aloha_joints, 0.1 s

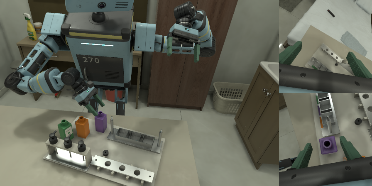R joints 74 28 -69 126 -124 70 12, 367 42 151, 15 62 -77, 97 -23 1, 68. L joints 43 88 29 132 89 -91 -121, 384 405 481, 79 -1 -61, 18 -95 24, 110. Torso joints 457. Base. Camera 1120 249 807, -81 -1 -58, -5 100 6
[0.756, 1.535, 0.505, 2.304, 1.549, -1.582, -2.118, 1.00, 1.289, 0.481, -1.210, 2.206, -2.162, 1.227, 0.202, 0.62, 0.457, 0.000, 0.000, 0.000]

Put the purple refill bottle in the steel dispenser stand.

[0.756, 1.535, 0.505, 2.304, 1.549, -1.582, -2.118, 1.00, 1.253, 0.471, -1.234, 2.165, -2.203, 1.193, 0.180, 0.62, 0.457, 0.000, 0.000, 0.000]
